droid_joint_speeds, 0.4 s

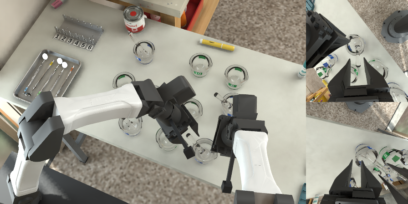R joints 18 16 108 39 77 12, 389 -148 67, 21 30 -93, -16 95 26, 25. L joints 41 31 84 45 83 96, 389 -67 98, 18 -32 -93, -78 53 -33, 38. Camera 53 -174 1041, 38 24 -89, 40 -91 -7

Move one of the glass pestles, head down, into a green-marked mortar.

[0.03, 0.06, 0.08, -0.13, 0.02, 0.03, 0.66, 0.00, 0.10, 0.03, -0.09, -0.02, 0.00, 0.49]
